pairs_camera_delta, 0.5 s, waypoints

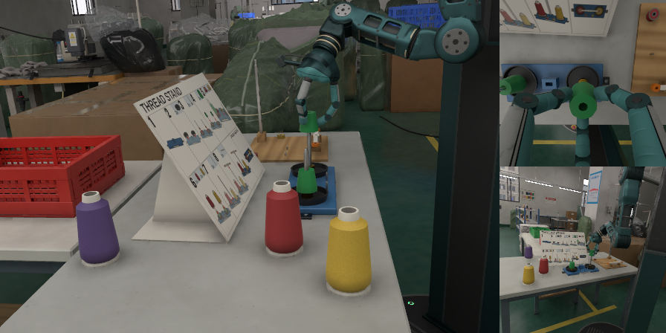R 143 -116 1167, -15 93 32, 62 -17 77, 34, tips 0 -25 152, 22 13 152, -22 13 152. Base. Camera 1145, -6 -95 -30

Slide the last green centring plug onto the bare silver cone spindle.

position x=+3 y=+52 z=+16 grip=-14 thumb thumb_x=+0 thumb_y=+10 thumb_z=-4 index index_x=-11 index_y=-8 index_z=-5 middle middle_x=+12 middle_y=-7 middle_z=-5
